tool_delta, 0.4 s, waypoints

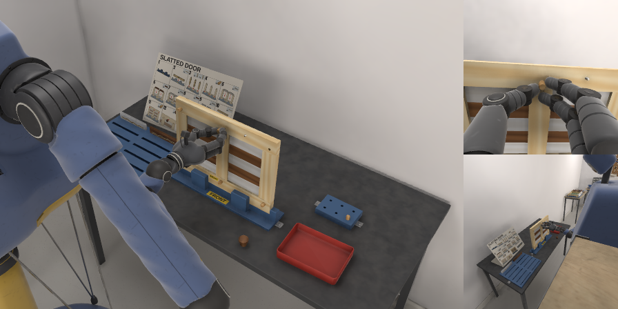R -45 1048 1366, 64 3 77, 77 0 -64, 2, tips 0 -13 176, 15 16 178, -15 6 176. Base. Camera 1331, 0 64 77, 100 0 0

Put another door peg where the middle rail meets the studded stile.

R499500501500500500508t500497500i500503500m500504500 B500500500
